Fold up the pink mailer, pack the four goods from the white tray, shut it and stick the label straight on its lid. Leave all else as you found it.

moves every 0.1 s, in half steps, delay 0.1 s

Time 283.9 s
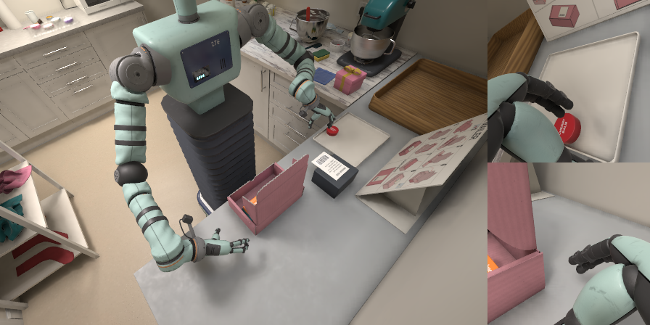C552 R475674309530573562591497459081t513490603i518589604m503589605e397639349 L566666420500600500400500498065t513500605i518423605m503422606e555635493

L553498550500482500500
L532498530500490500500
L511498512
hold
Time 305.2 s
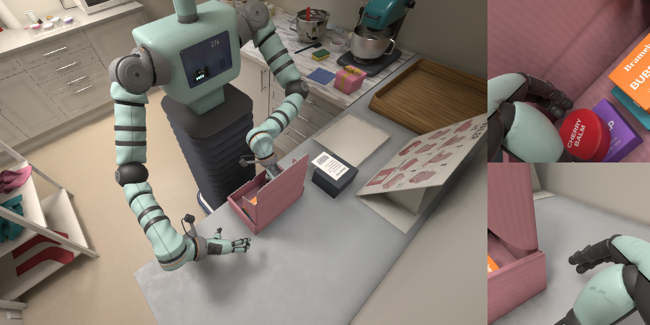C552 R477675310530573562591497459081t513490603i518589604m503589605e398640349 L513680354500600500437500578064t513499604i518422605m503423605e539635436

R567534553 L493412504495500497500t500488500i500512500m500512500e508482485
R550528549 L483406505492500494500t500488500i500511500m500512500e499488484
R521514538 L473406506488500489500t500498500i500501500m501500500e487492479
R504502523 L469406504486500488500t500494500i500503500m501501500e480492478
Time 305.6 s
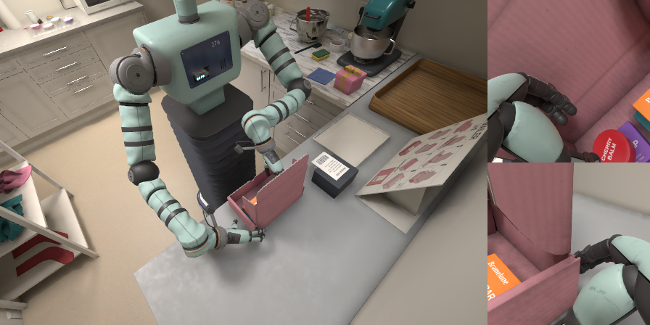C552 R488682320530573562591497459081t513490603i518589604m503589605e404645354 L510661354503600495438506578041t513488605i518433605m503435605e541632433

R498498510 L467406500486500488500t500499500i500504500m500503500e476492473
L473406494485500486500t499500500i500502500m500502500e473488467
R500498503 L479408489485500486500t500496500i500503500m500502500e474484465
L487410482485500489500t499500500i500501500e478474463
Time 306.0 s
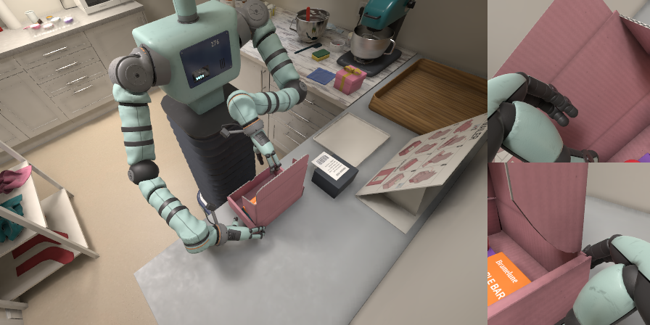C552 R488682322530573562591497459081t513490603i518590604m503589605e403646355 L504640353513598484439521577039t513487605i518435606m504435605e536630428

L497410473484500488500t500496500i500504500m500502500e488462463
L509418459484500488500t500499500i500501500m500501500e503446462
L523432447488500489500t500499500e517432466
L530446449489500491500t500501500i500499500e521436476
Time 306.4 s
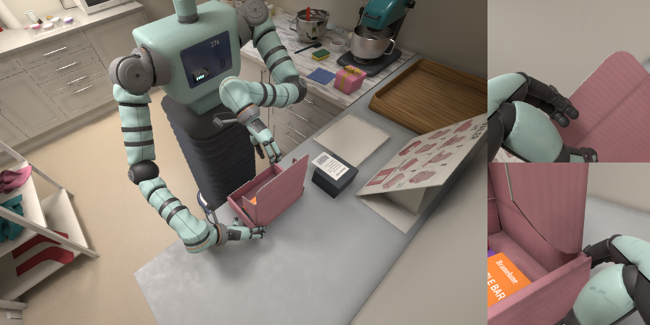C552 R488682322530573562591497459081t513490603i518590604m503589605e403646355 L505622344521594473441534574034t513484605i518438606m504437605e533622419

L528458456489500494500e518448484
L517474474493500495500e510468491
hold
hold
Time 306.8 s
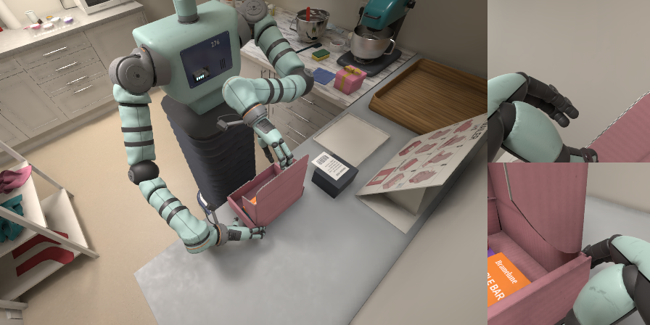C552 R488682322530573562591497459081t513490603i518589604m503589605e403646356 L510615335526591469443540571035t512485605i518437606m504437605e536611415

hold
L501496504
hold
hold
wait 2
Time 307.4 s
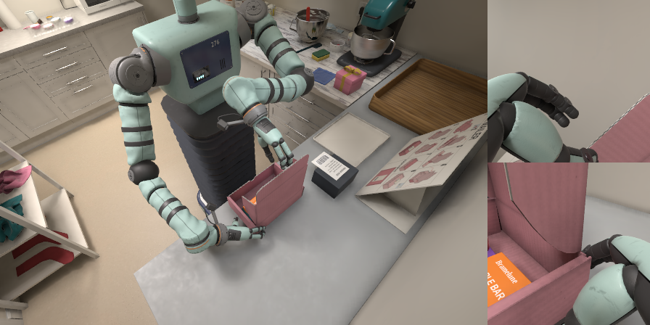C552 R488682322530573562591497459081t513490603i518590604m503589605e403646355 L510615335526591468443541571035t512485605i518437606m504437605e536610415

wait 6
Ri500499500
hold
hold
Ri500501500
hold
hold
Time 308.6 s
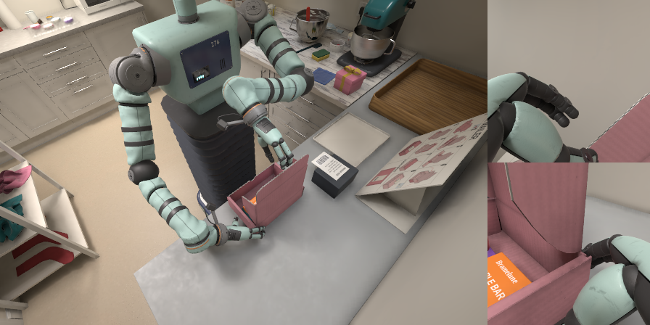C552 R488682322530573562591497459081t513490603i518589604m503589605e403646356 L510615335526591468443541571035t512485605i518437606m504437605e536611415

hold
L504514496t500498500i500502500m500502500
L509528492t501494499i500504499
L510534493t500497500i500503500
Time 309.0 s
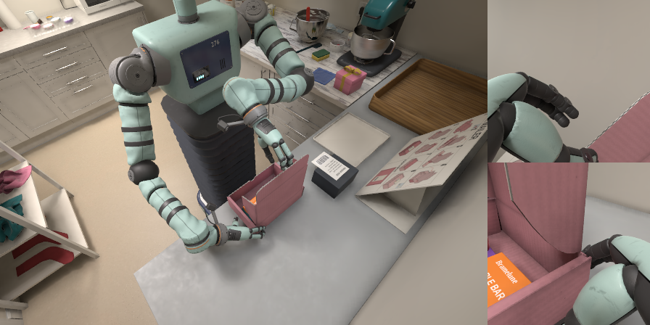C552 R488682322530573562591497459081t513490603i518589604m503589605e403646355 L510616335526591468443541571035t512485605i518437606m504437605e536611415

L506534497t500495500i500504500m500505500
L503528500t500499500i500501500m500502500
L501518501t500492499i500505499m500503500
L500506503500502500500t500499500i500502500m500502500
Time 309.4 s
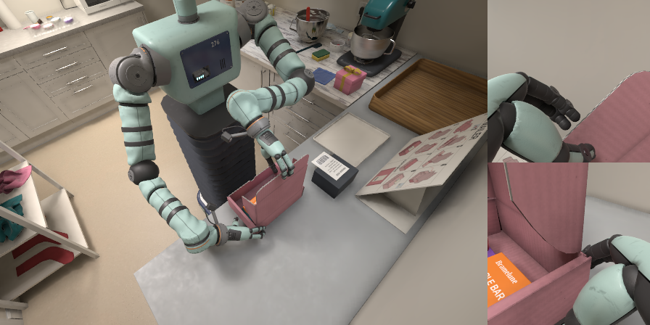C552 R488682322530573562591497459081t513490603i518589604m503589605e403646355 L512624333526591468443541571026t513480604i518442605m504441605e537613417

Lt500496499i500503499
Lt501489497i500507498m500505499
Lt500499500i500501500m500502500
Lt500500501i500501501m500504500
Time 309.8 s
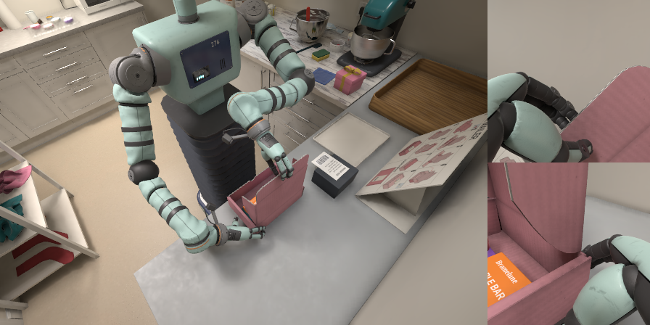C552 R488682322530573562591497459081t513490603i518589604m503589605e403646355 L512625333526591468444541572016t513474603i518446604m504444605e538613417

Lt499501502i500500502m500504501
Li500503501m500504500
Lt500496500i500505500m500505500
Lt500495500i500506500m500505500
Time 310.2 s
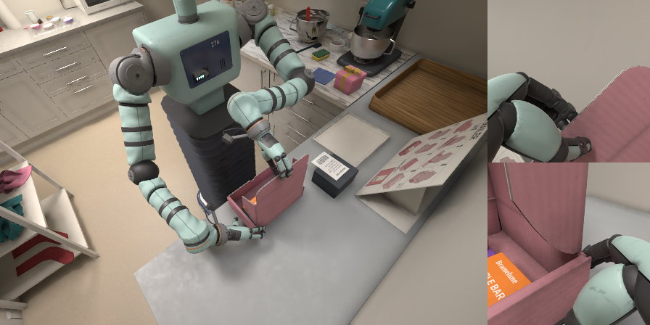C552 R488682322530573562591497459081t513490603i518589604m503589605e403646355 L512625333526591468444541572012t513473605i518448606m504449605e538613417

L501498504t500495500i500506500m500505500
Lt500496500i500506500m500505500
Lt500495500i500506500m500506500
Lt500496498i499504498m500501499
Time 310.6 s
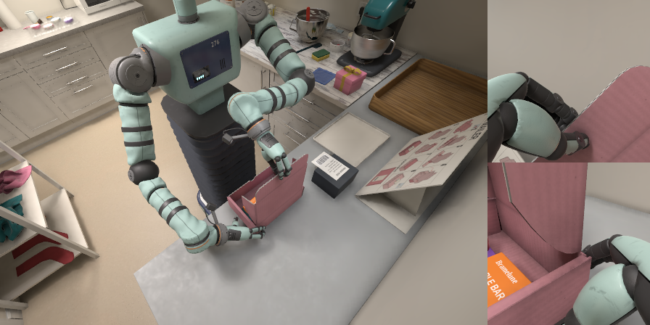C552 R488682322530573562591497459081t513490603i518589604m503589605e403646355 L512625333526591468444541572002t513468605i518454606m504454606e538613417

Lt501488495i499509496m500502498
Ri500499500 Lt502479491i499513494m500504497
Lt503477490i499512494m500505497
Li498510495
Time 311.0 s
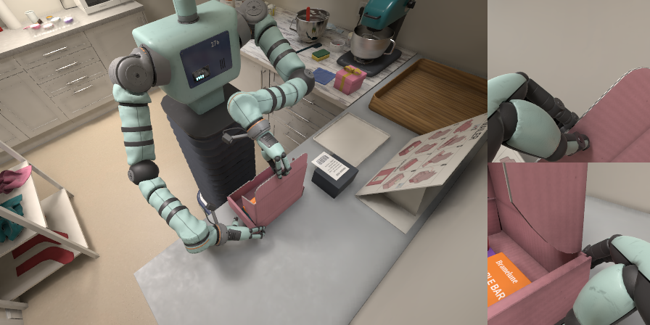C552 R488682322530573562591497459081t513490603i518589604m503589605e403646355 L512625333525591468443541572000t513469605i518457606m504457604e538613417

Ri500501500 Li498508495m500503498
Lt502480491m500505497
Li500511495
L498496504
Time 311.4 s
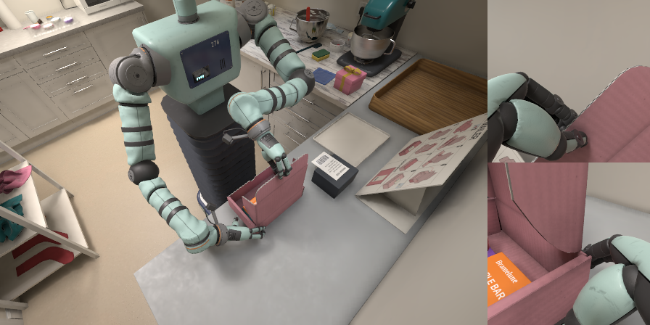C552 R488682322530573562591497459081t513490603i518589604m503589605e403646356 L512626333525591469443540572000t513466604i518456605m503455605e538613417

L494498511493500495500e503500503
L488502519485500489500e504508507
L482506527477500483500e502520511
L477512531473500479500e499526514
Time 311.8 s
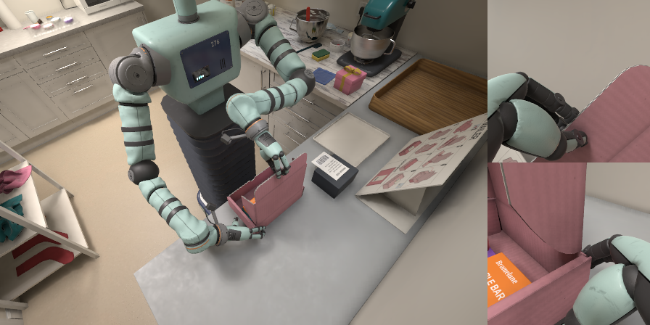C552 R488682322530573562591497459081t513490603i518589604m503589605e403646356 L511626334529588464445547570000t513466604i520456605m503455605e538614418

L477518531471500477500t502483493i497513494m501507497e498526513
L480524526471500477500e498524513
L486534521471500477500e495524512
L491542514473500479500i495515493m501508495e492520510
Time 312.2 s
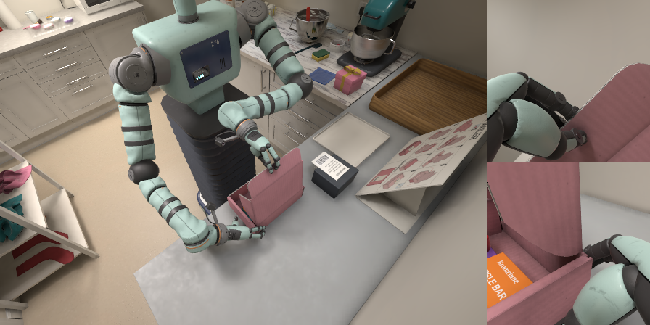C552 R488682322530573562591497459081t513490603i518590604m503589605e403646355 L506628340543572446455569557000t513465603i522455606m503454605e538620421

L501554499474500477500i494514494m501507496
L515564481473500476500
L533564465473500479500
L541558455475500482500t503484493m501509497
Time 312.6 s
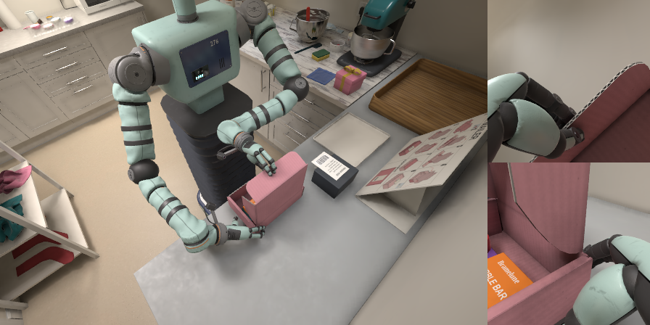C552 R488682322530573562591497459081t513490603i517590604m503589605e404646355 L506636340554550432469587539000t512463603i518452606m502451606e535623422

Ri501498500 L536550457481500485500e471500483
L529540466489502491500
Ri501499500 L512516489500502500500
Ri500501500 L492490515510500508500
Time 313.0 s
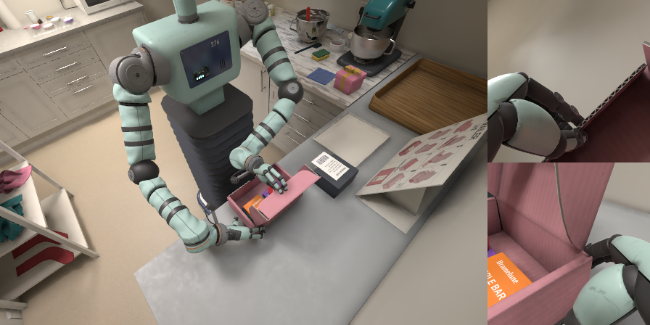C552 R488682322530573562591497459081t513489603i518588604m503589605e403646355 L514645331560530425482595524003t513465604i519450607m503448607e530624419

L479474530516500515500
L472466538522500518500
L472466538523500520500
L474470534523500520500e512498508
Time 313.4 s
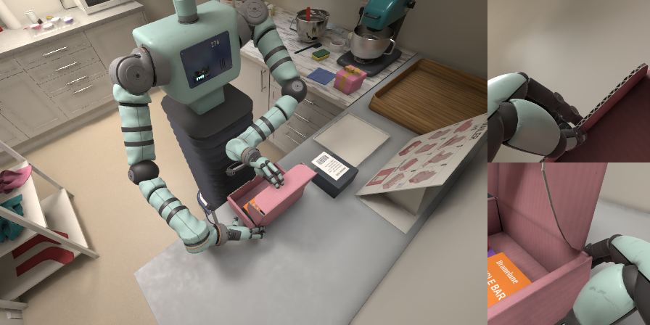C552 R488682322530573562591497459081t513489603i518589604m503589605e403646355 L510640336557541429475591532001t513464604i519451607m503450607e534623421

L480476529520500517500t502482491e507498505
L485480522516500512500t502485493i498513495m501507497
L491488514510500508500t501494498i499504499m500502499
Lt500501500i500499500m500499500
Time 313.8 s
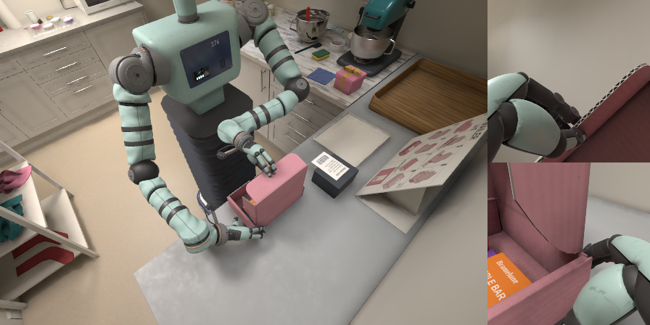C552 R488682322530573562591497459081t513489603i518589604m503589605e403646355 L505635342551557436465582545000t514464604i519453606m503452606e536624423

Lt500501500i500498500m500498500
Lt500502500i500498500m500497500
Lt500502500i500498500m500497500
Lt500505500i500495499m500495500
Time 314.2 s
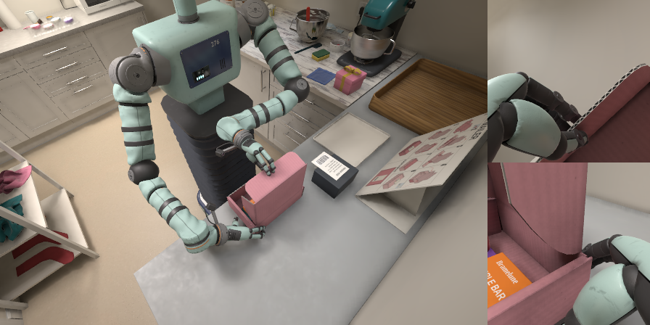C552 R488682322530573562591497459081t513489603i518589604m503589605e403646356 L504635342550559436464581546005t513466604i519449607m503449606e536624423

Lt500508500i499493498m500496499
hold
Li499499499m501500499
L501496504501500501500t499505500i499500500m501499499
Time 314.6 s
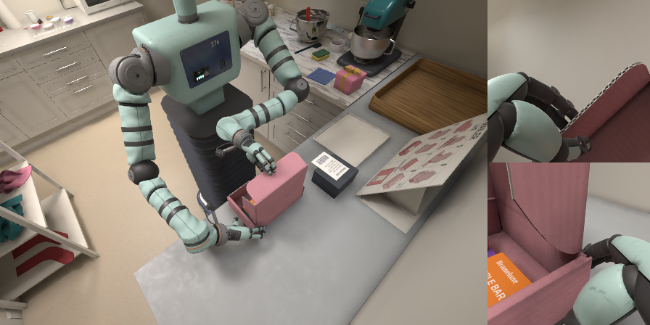C552 R488682322530573562591497459081t513489603i518589604m503589605e403646355 L504635342550559436463581546017t513473604i518443605m503444606e536624423

L495488510507500505500t499509501i500495501m501494500
L489476518514500509500t500514501i500489501m500488500
L488468516519500515500i500490500
L489466512523500520500
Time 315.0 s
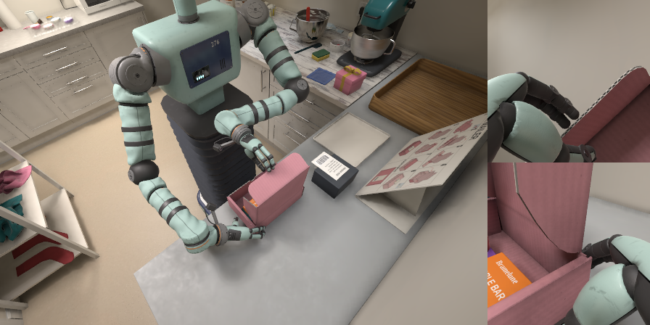C552 R488682322530573562591497459081t513489603i518589604m503589605e403646356 L503632344547566441459575552035t513484605i518436606m504436606e536625423

L497468503526500520500e488498489
L503474492527500521500e489490485
L506478486527500521500e485488484
L509480484526500520500e484488482
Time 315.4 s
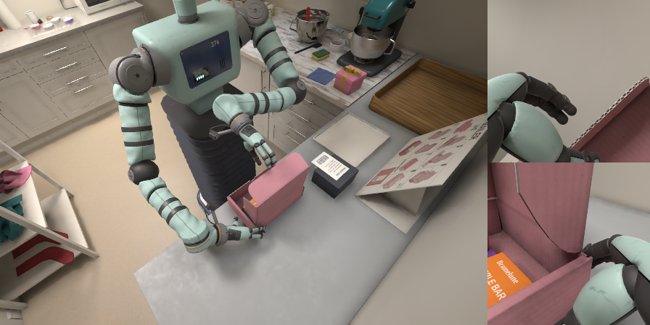C552 R488682322530573562591497459081t513489603i518589604m503589605e403646355 L502627344535583457448555565044t513489605i518432605m503432605e533625422

L511482482524500521500e484486482
L510486481526500523500e483484481
L510490481527500521500e483480478
L510496481526500520500e491472478
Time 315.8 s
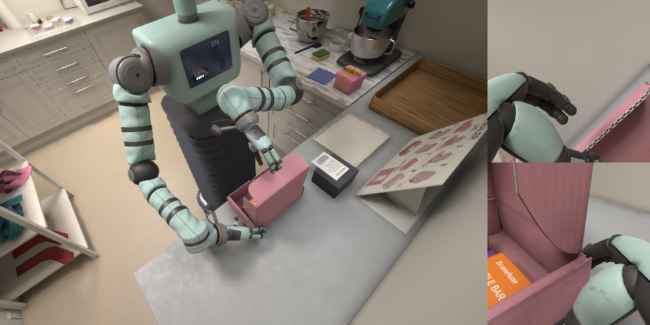C552 R488682322530573562591497459081t513489603i518589604m503589605e403646355 L504625340520595475441531574044t513489605i518432605m503432605e530622418

L510500481524500521500e503460479
L511502482524500521500e508452479
L512508481526500520500e508450479
L511510479526500520500e504448480
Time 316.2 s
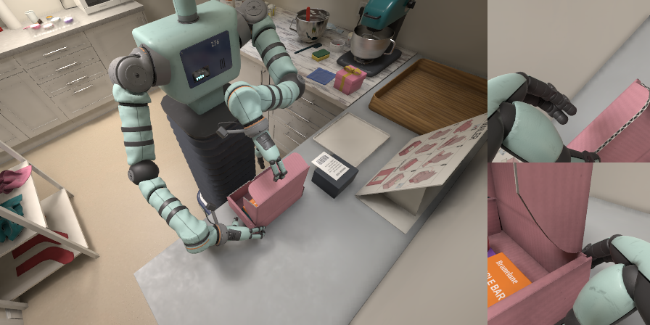C552 R488682322530573562591497459081t513489603i518589604m503589605e403646356 L505626335504600495438506578044t513489605i518432605m503432605e529614413

L512510481526500523500e498450480
L511510482524500521500e488460481
L508510485522500518500e481470482
L505506490516500515500e484472485
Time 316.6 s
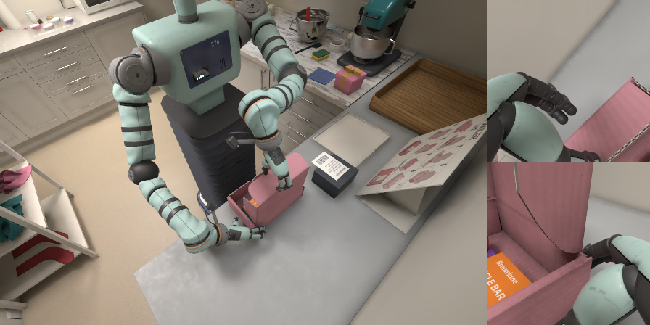C552 R488682322530573562591497459081t513489603i518589604m503589605e403646356 L507629331488598516439480577044t513489605i518432605m503432605e528603409

L504502496508500509500e493480493
hold
hold
hold
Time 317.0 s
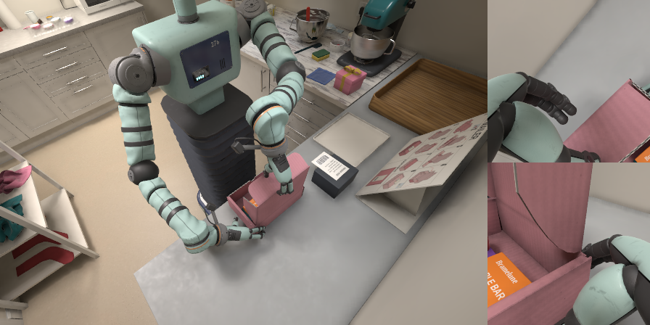C552 R488682322530573562591497459081t513489603i518589604m503589605e403646356 L508630329483596522440472575044t513489605i518432605m503432605e526599407

hold
hold
L501496504
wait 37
L501500504
L501514504504500502500
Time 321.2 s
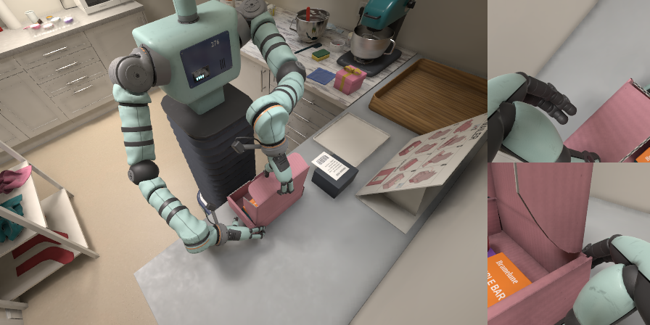C552 R488682322530573562591497459081t513489603i518589604m503589605e403646356 L508630330483596521440473576044t513489605i518432605m503432605e526600407

L498528504508500506500t500496500i500503500m500503500e493500498
L494536511503500503500t500495500i500505500m500505500e503512503
L486538521495500497500t500499500i500502500m500502500
L480530532485500489500t500493499i500503500m500502500
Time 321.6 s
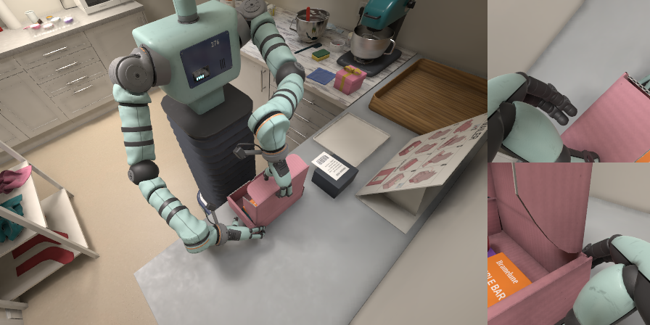C552 R488682322530573562591497459081t513489603i518589604m503589605e403646356 L507636330481595524441469575040t513487605i518435605m503435605e526601407

L474518540477500480500t501485497i500508499m500504499
L472514541471500477500t501478495i500512497m500506498
L472514538471500477500m500506498
L475516536473500479500t501489498i500508499m500505499
